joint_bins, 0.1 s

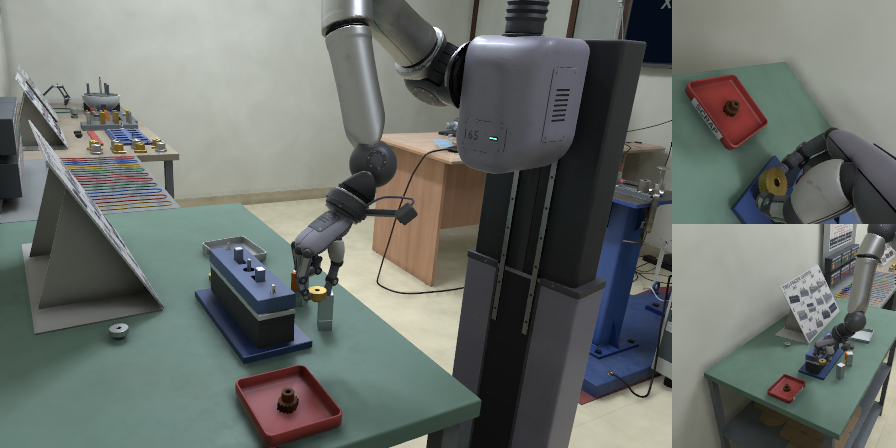R joints 125 1 28 121 48 43 -37, 446 -15 102, 0 0 -100, 100 -7 0, 11, tips 13 23 104, 13 57 105, 5 37 55, -8 34 50. Torso joints 827. Base. Camera 886 547 436, -61 -73 -31, -78 63 5

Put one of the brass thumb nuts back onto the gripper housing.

130 138 122 122 111 109 116 0 128 128 128 128 128 128 128 128 128 128 128 128 128 128 128 128
